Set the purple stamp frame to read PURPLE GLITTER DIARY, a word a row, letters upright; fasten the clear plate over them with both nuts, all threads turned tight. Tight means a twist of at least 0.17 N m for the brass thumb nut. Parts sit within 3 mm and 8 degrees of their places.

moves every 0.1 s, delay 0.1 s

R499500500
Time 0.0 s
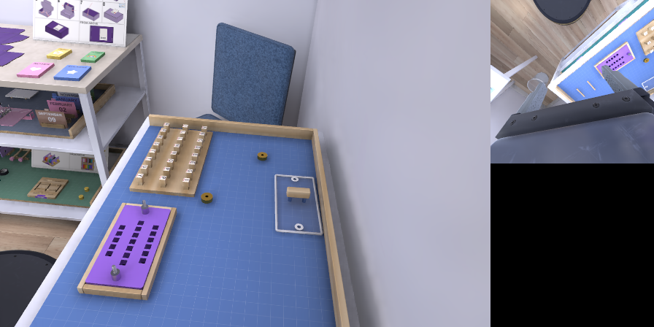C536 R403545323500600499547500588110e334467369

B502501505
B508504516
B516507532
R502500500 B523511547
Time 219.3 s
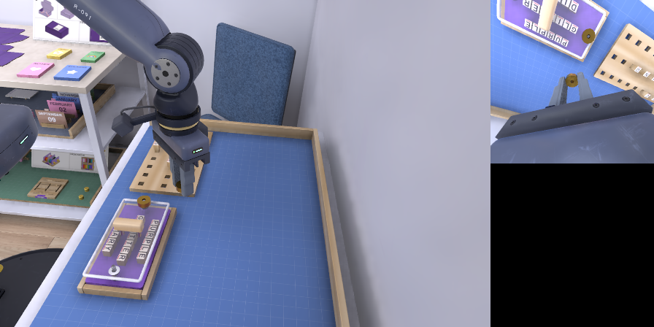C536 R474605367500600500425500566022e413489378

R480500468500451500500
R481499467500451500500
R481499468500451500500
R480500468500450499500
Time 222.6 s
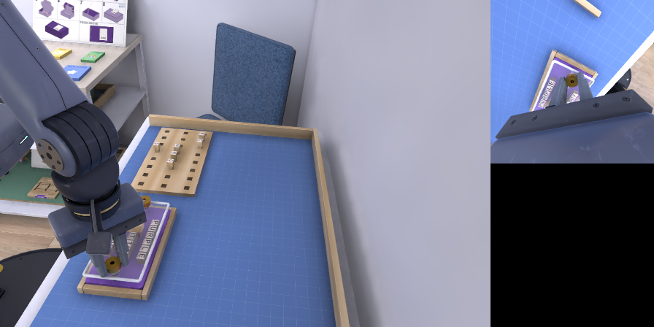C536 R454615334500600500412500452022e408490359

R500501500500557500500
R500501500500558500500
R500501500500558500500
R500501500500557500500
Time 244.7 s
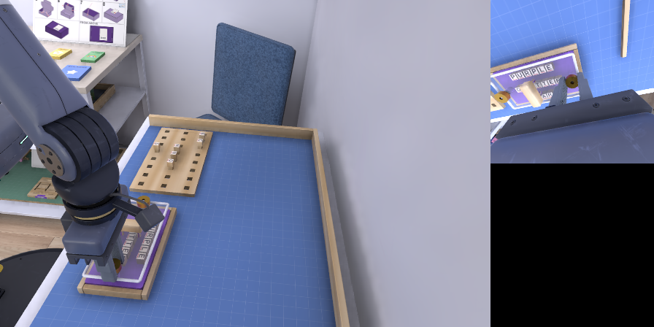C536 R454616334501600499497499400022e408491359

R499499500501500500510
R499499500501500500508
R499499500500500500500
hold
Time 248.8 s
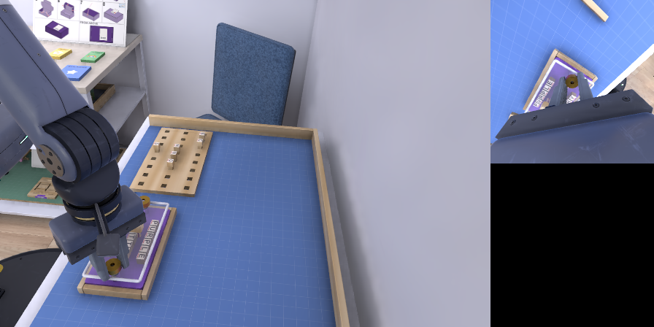C536 R454616334500600500424500435022e408491359

R499499500500557500500
R499499500500558500500
R499499500500558500500
R499499500500557500500
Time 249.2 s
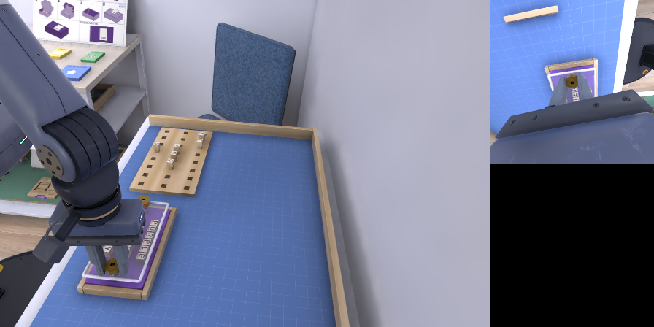C536 R454616334501600500401501514022e408491359

R499499500500557500500
R499499500500558500500
R499499500500558501500
R500499500500557501500
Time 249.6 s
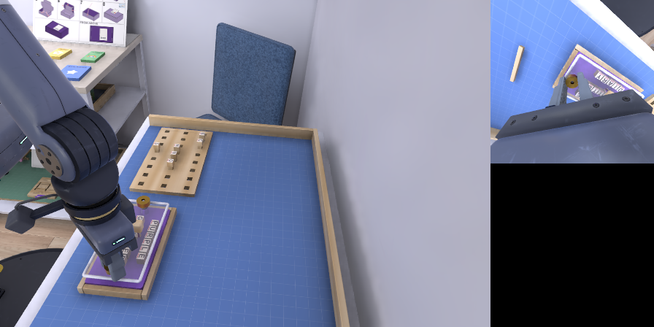C536 R454616334501600500447501584022e408491359

R500499500500557500500
R500499500500557500500
R499499500500558500500
R499499500500558500500
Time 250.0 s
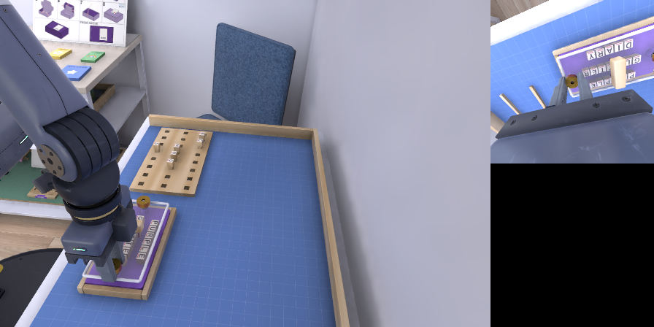C536 R454616334500600500529500596022e408491359

R499499500500557500500
R499499500500557500500
R499499500500558500500
R499499500500558500500
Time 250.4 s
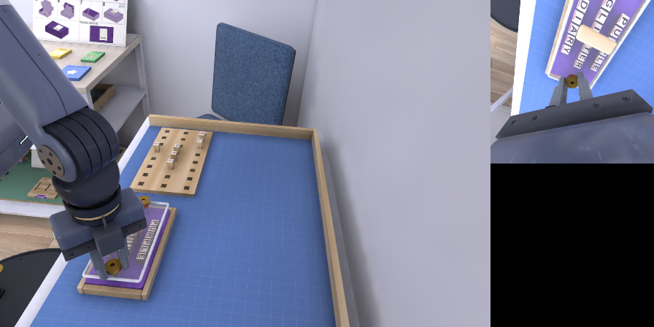C536 R454617334500600500591500541022e408491359

R499499500500557500500
R499499500500557500500
R499499500500557500500
R499499500500557500500
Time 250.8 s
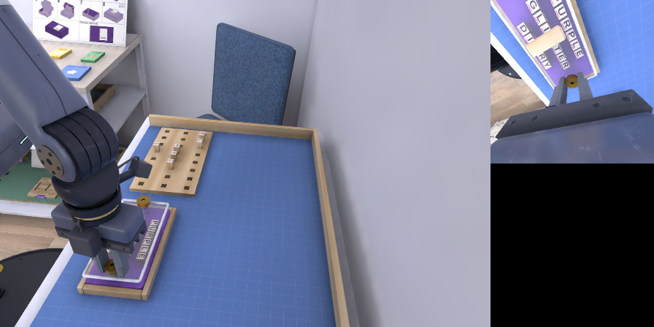C536 R454617334501600500590499457022e408491359

R499499500500557500500
R499499500500557501500
R499498500500558501500
R499498500500545500500
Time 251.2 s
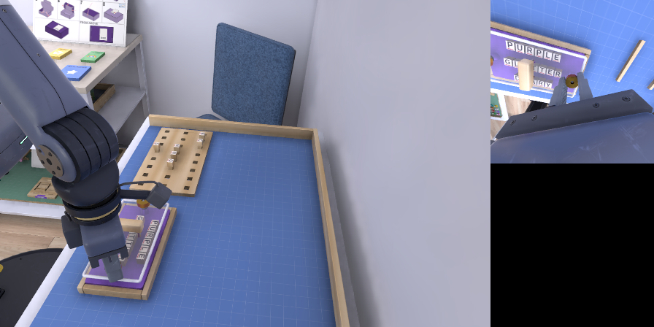C536 R454617334500600500527500404022e408491359

R499499500500522500500
hold
hold
hold
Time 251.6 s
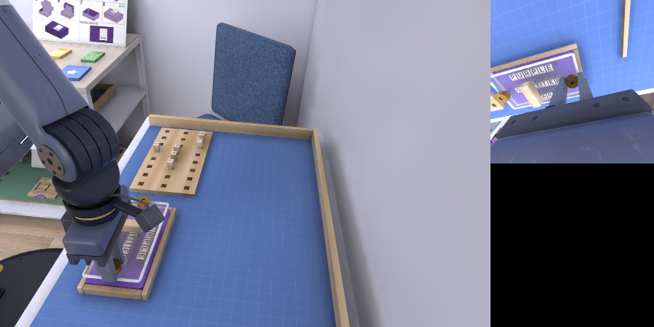C536 R454617334500600500497500400022e408491359

hold
R499498500
R499498501
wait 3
R499498500501500500510
R499498500501500500508
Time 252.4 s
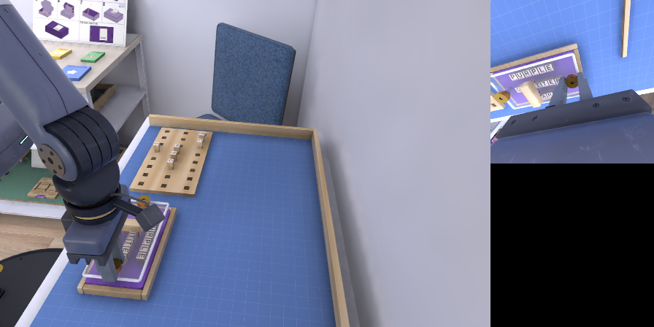C536 R454616334500600500497500400022e408491359

hold
hold
R499500500500487500500
R499500500500465500500
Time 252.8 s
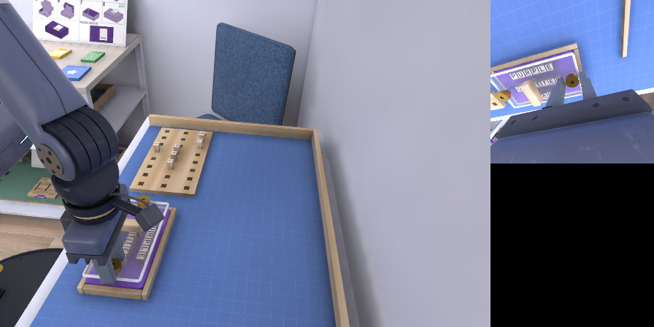C536 R454616334500600500500500400030e408491359

R499500500500449500500
R500499500500443499500
R500499501500443499500
R499499500500442500500
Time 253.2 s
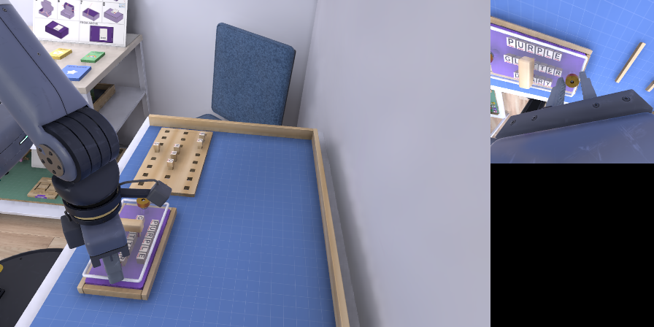C536 R454616334501600500568500427030e408491359

R499500500500442500500
R499500500500443500500
R499499500500444500500
R499499500500443500500
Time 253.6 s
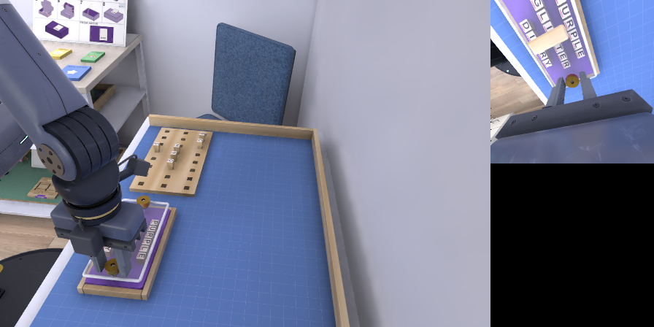C536 R454616334500600500600500504030e408491359

R500499500500443500500
R500500500500443500500
R499500500501443500500
R499499500501443500500
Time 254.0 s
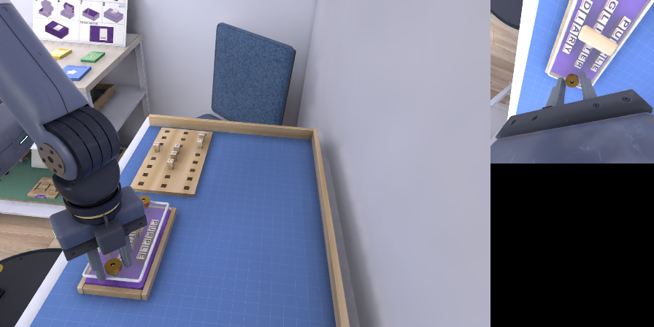C536 R454616334500600500562500578030e408491359

R499499500500443499500
R500499500500442499500
R499500500500442500500
R499500500500442500500
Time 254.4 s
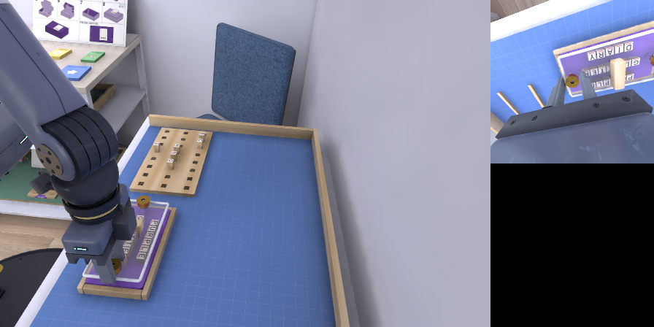C536 R454616334500600500482500598030e408491359

R499499501500443500500
R499499500500443500500
R499500500500442499500
R500500500500442499500
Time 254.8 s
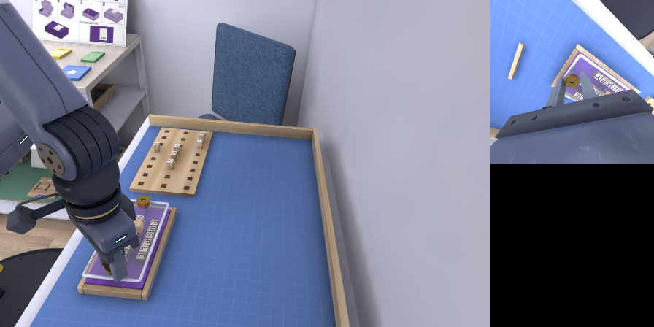C536 R454616334500600500413500550030e408491359

R500499500500444500500
R499499500500443500500
R499499500500442499500
R499499500500443499500
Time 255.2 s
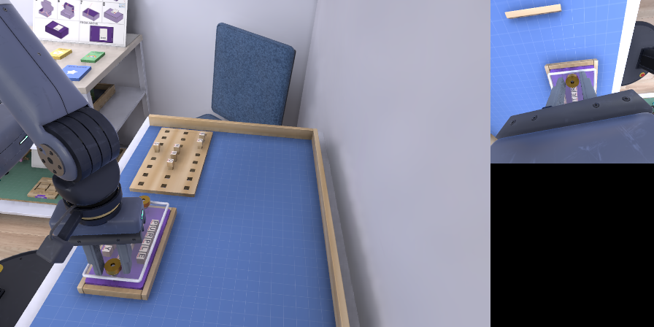C536 R454616334500600500406500467030e408491359

R499500500500456500470
R499500500500478500500
hold
hold
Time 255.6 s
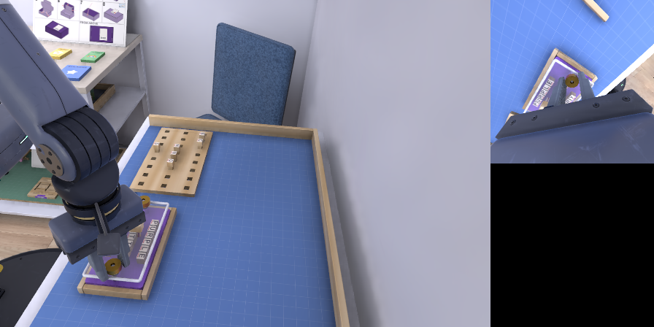C536 R454616334500600500434500425023e408491359

hold
R499499500500500500500
R499499500500513500500
R499499500500536500500
R499499500500553500500
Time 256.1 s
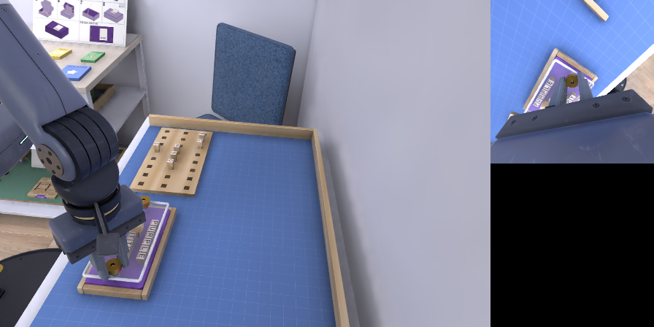C536 R454616334500600500424500436022e408491359

R499499500500558500500
R499499500500559500500
R499499500500558501500
R499499500500558501500
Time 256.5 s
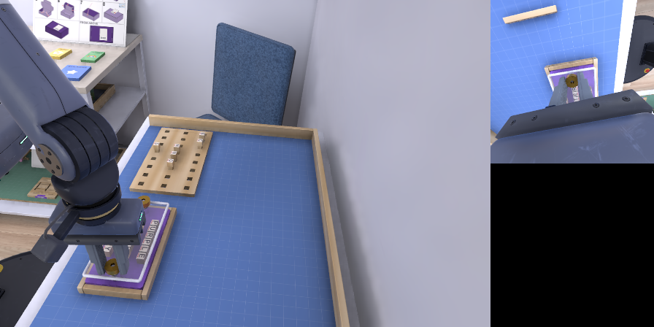C536 R454616334501600500401501516022e408491359

R499499500500559500500
R499499500500559500500
R499499500500559501500
R499499500500559501500
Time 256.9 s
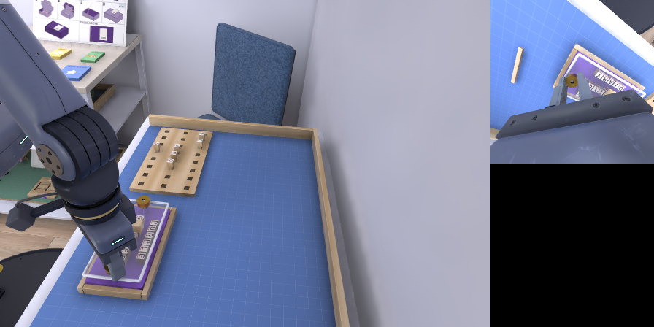C536 R454616334501600500449501586022e408491359

R499499500500559500500
R499499500500558500500
R499499500500559500500
R499499500500559500500
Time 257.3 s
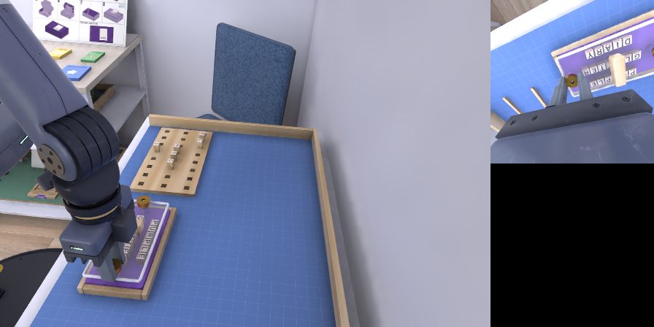C536 R454616334500600500534500594022e408491359

R499499500500559500500
R499499500500558500500
R499499501500559500500
R499499501500559500500
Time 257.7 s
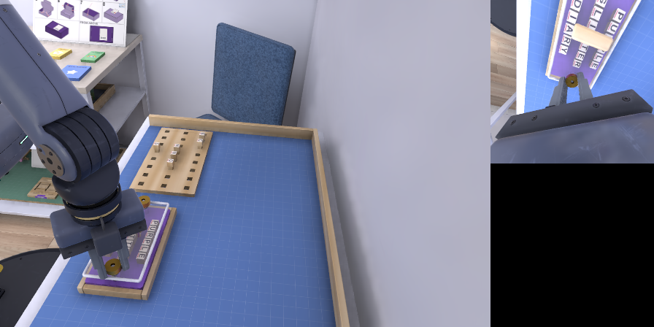C536 R454616334500600500594500533022e408491359

R499499501500558500500
R499499500500559500500
R499499500500560500500
R499499500500547500500
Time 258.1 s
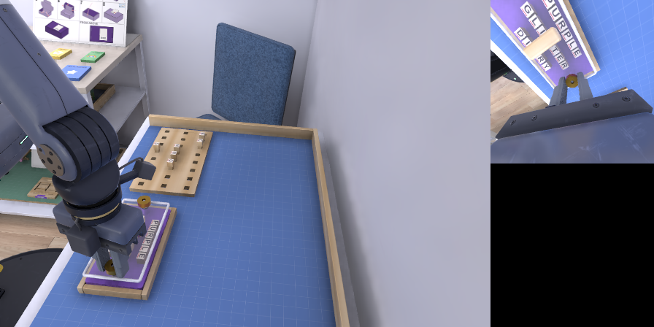C536 R454616334500600500586500450023e408491359

R499499500500524500500
hold
hold
R499499500500515500500
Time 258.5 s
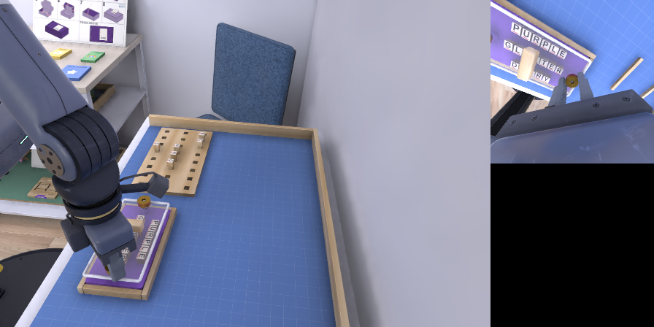C536 R454616334500600500567500425024e408491359

R499499500500526500500
R499499500500519500500
R499499500500507500500
hold
